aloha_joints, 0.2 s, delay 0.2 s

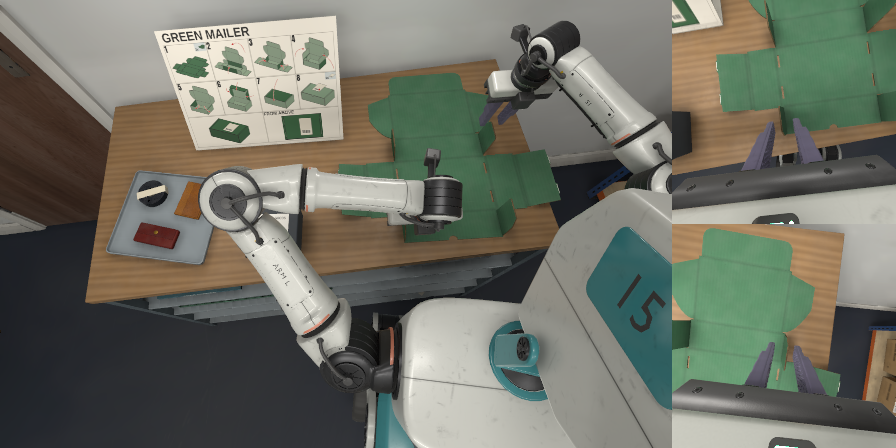R joints 108 2 -100 41 -76 89 -152, 635 -55 99, 17 3 -99, 17 -99 0, 35. L joints 131 40 -102 132 -72 84 -82, 349 141 100, 28 5 -96, 17 -99 0, 34. Torso joints 193. Base. Camera 46 234 819, 35 9 -93, 11 -99 -5
[2.291, 0.695, -1.778, 2.299, -1.265, 1.461, -1.433, 0.27, 1.878, 0.035, -1.744, 0.709, -1.327, 1.548, -2.647, 0.27, 0.193, 0.000, 0.000, 0.000]

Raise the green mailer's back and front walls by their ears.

[2.234, 0.668, -1.834, 2.401, -1.425, 1.399, -1.304, 0.27, 1.821, 0.073, -1.769, 0.801, -1.372, 1.446, -2.591, 0.27, 0.193, 0.000, 0.000, 0.000]
